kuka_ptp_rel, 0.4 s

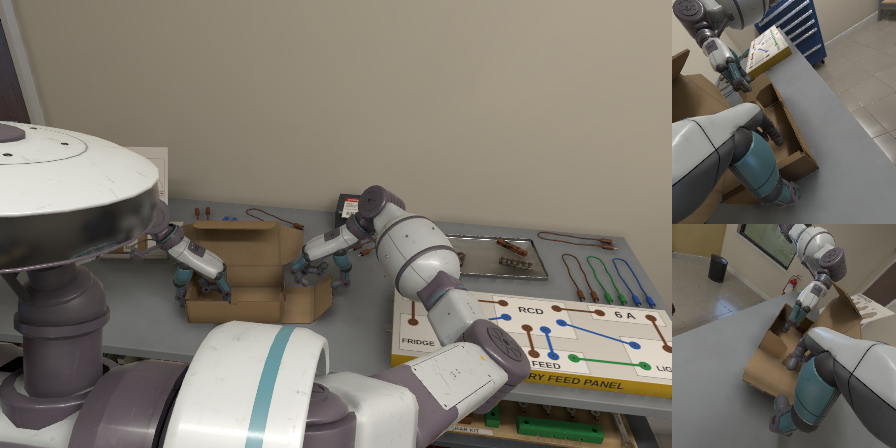R joints 78 34 -50 75 97 -82 -68, 770 -141 914, -1 10 -100, -13 99 10, 30, tips 24 23 135, 24 94 137, 9 55 93. L joints 91 46 -80 95 95 -58 -40, 704 126 885, 0 6 -100, -15 99 6, 48, tips 21 -11 153, 22 -105 154, 9 -54 93. Torso joints 482. Base. Camera -223 -279 1711, 85 9 -53, 12 -99 3

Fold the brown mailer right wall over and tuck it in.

R: PTP_REL {A1 -0.10, A2 0.15, A3 0.26, A4 0.17, A5 0.20, A6 0.08, A7 -0.15}
R: GRIP(28.0)
L: GRIP(54.6)
L: SET_index({index_x -1.4, index_y -0.4, index_z -0.7})
